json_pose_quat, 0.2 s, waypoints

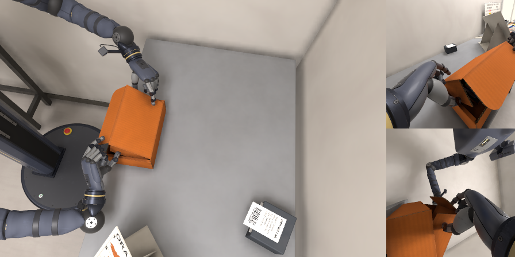R 443 -65 933, 35 92 -17, -66 37 65, 35, tips 15 13 124, 15 82 125, 7 44 73, -9 41 65, -22 39 59. L 500 146 909, 8 -55 -83, -87 37 -34, 46, tips 16 -5 125, 15 -90 125, 6 -43 74, -10 -40 66, -21 -39 60. Base. Camera 739 -309 1732, -5 41 -91, 98 18 2
{"right": {"position": [0.443, -0.065, 0.933], "rotation": [0.367, -0.183, 0.741, 0.532], "gripper": 0.035, "thumb": [0.015, 0.013, 0.124], "index": [0.015, 0.082, 0.125], "middle": [0.007, 0.044, 0.073], "ring": [-0.009, 0.041, 0.065], "little": [-0.022, 0.039, 0.059]}, "left": {"position": [0.500, 0.146, 0.909], "rotation": [0.111, 0.491, -0.820, 0.272], "gripper": 0.046, "thumb": [0.016, -0.005, 0.125], "index": [0.015, -0.090, 0.125], "middle": [0.006, -0.043, 0.074], "ring": [-0.010, -0.040, 0.066], "little": [-0.021, -0.039, 0.060]}, "base": [0.000, 0.000, 0.000]}

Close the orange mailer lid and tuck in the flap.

{"right": {"position": [0.438, -0.076, 0.937], "rotation": [0.366, -0.184, 0.741, 0.532], "gripper": 0.033, "thumb": [0.015, 0.015, 0.124], "index": [0.015, 0.080, 0.125], "middle": [0.007, 0.044, 0.072], "ring": [-0.010, 0.041, 0.065], "little": [-0.021, 0.039, 0.059]}, "left": {"position": [0.498, 0.147, 0.900], "rotation": [0.100, 0.486, -0.820, 0.285], "gripper": 0.047, "thumb": [0.015, -0.005, 0.125], "middle": [0.006, -0.043, 0.073], "ring": [-0.010, -0.040, 0.065], "little": [-0.021, -0.039, 0.059]}}
